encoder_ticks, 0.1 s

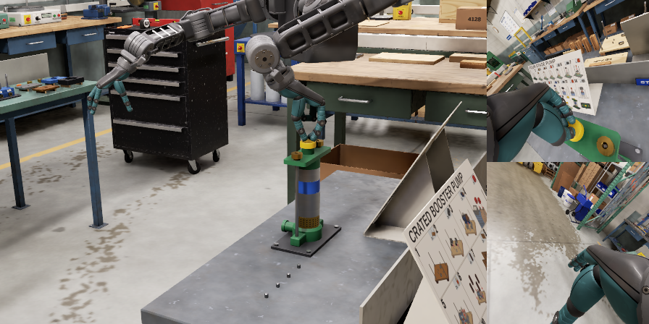R joints 68 44 -80 99 -138 66 -119, 612 -173 206, 0 0 -100, 100 0 0, 96, tips 15 -12 123, 21 106 124, 4 106 125, -13 107 122. L joints 44 115 -67 124 -75 100 16, 182 525 263, 0 0 -100, 100 10 0, 4, tips 15 -38 123, 23 -56 125, 6 -57 125, -10 -40 66. Torso joints 387. Base. Camera 653 1930 663, -21 -93 -30, -97 23 -2
2820,2553,1137,3174,475,2803,698,96,15,-12,123,21,106,124,4,106,125,-13,107,122,2551,3356,1288,3457,1197,3184,2228,4,15,-38,123,23,-56,125,6,-57,125,-10,-40,66,387,0,0,2048

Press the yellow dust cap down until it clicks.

2821,2553,1138,3175,476,2804,697,96,15,-12,123,21,106,124,4,106,125,-13,107,122,2552,3362,1295,3458,1202,3191,2225,0,16,-46,121,23,-54,124,6,-53,123,-10,-40,63,386,0,0,2048
